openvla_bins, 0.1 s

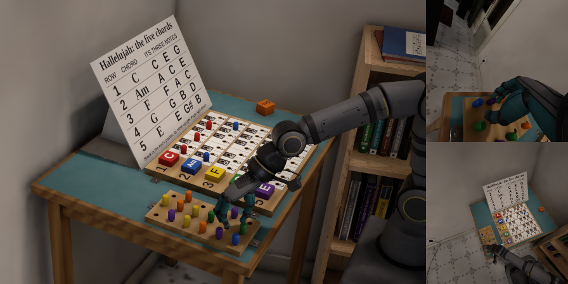R 47 170 1356, -7 85 52, -95 10 -29, 25, tips 12 21 104, 20 59 105, 6 58 105. Base. Camera 918, 7 -85 -52

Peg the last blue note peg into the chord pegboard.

128 129 128 128 128 128 81 128 128 128 128 128 128 128 128 128 128 128 128
